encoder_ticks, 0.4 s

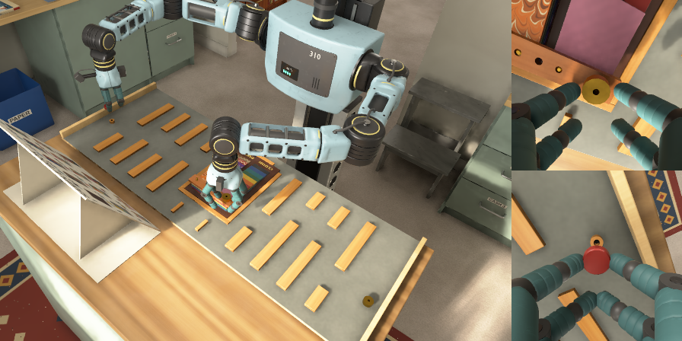R joints 108 72 -109 85 95 -88 128, 486 -451 81, 0 0 -100, -43 -90 0, 18, tips 18 -17 131, 19 17 131, -19 6 127, -19 -6 127. L joints 89 19 -89 73 -91 91 168, 543 69 65, 0 0 -100, -41 91 0, 27, tips 19 22 131, 19 -22 131, -19 -22 131, -19 21 131. Torso joints 655. Base. Camera 1045 509 862, -58 -40 -71, -62 78 6
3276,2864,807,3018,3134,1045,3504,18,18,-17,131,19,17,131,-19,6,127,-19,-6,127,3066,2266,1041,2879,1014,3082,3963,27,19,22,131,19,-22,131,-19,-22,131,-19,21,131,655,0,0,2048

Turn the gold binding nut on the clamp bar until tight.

3276,2864,807,3019,3134,1045,3504,3,18,-7,128,19,0,124,-19,1,125,-19,-2,125,3067,2260,1041,2873,1015,3083,3913,6,19,18,131,19,-15,131,-19,-17,131,-19,16,131,655,0,0,2048
